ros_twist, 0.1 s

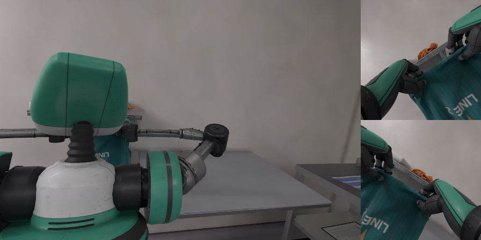R 555 -66 1085, 70 18 -69, 69 9 72, 2, tips 15 45 122, 23 61 126, 4 62 126, -13 59 121, -28 56 109. L 554 71 1086, 71 -19 -68, -67 11 -73, 1, tips 19 -44 122, 23 -61 126, 3 -59 126, -13 -52 122, -28 -54 109. Base. Camera -421 -103 1354, 95 -27 -19, -26 -96 9

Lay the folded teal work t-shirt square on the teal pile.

right_twist: {linear: {x: 0.000, y: 0.000, z: 0.000}, angular: {x: 0.00, y: 0.00, z: 0.00}}
right_gripper: {position: 0.000}
right_thumb: {thumb_x: 0.000, thumb_y: 0.000, thumb_z: 0.000}
right_index: {index_x: 0.000, index_y: 0.000, index_z: 0.000}
right_middle: {middle_x: 0.000, middle_y: 0.000, middle_z: 0.000}
right_ring: {ring_x: 0.000, ring_y: 0.000, ring_z: 0.000}
right_little: {little_x: 0.000, little_y: 0.000, little_z: 0.000}
left_twist: {linear: {x: 0.000, y: 0.000, z: 0.000}, angular: {x: 0.00, y: 0.00, z: 0.00}}
left_gripper: {position: 0.000}
left_thumb: {thumb_x: 0.000, thumb_y: 0.000, thumb_z: 0.000}
left_index: {index_x: 0.000, index_y: 0.000, index_z: 0.000}
left_middle: {middle_x: 0.000, middle_y: 0.000, middle_z: 0.000}
left_ring: {ring_x: 0.000, ring_y: 0.000, ring_z: 0.000}
left_little: {little_x: 0.000, little_y: 0.000, little_z: 0.000}
cmd_vel: {linear: {x: 0.064, y: 0.000}, angular: {z: 0.01}}
